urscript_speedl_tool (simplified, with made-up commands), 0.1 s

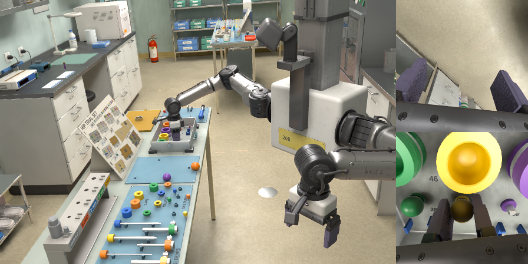R -182 837 1789, 0 100 0, -17 0 99, 30. L 218 600 718, 0 100 0, -63 0 78, 94. Base. Camera 864, -3 42 91, 100 8 0

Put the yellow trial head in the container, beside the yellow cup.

right: speedl(in_tool([0.000, 0.000, 0.000, 0.00, 0.00, 0.00]), a=5)
right: rq_move(132)
left: speedl(in_tool([0.000, 0.000, 0.000, 0.00, 0.00, 0.00]), a=5)
left: rq_move(0)
set_base([0.000, 0.000, 0.00])
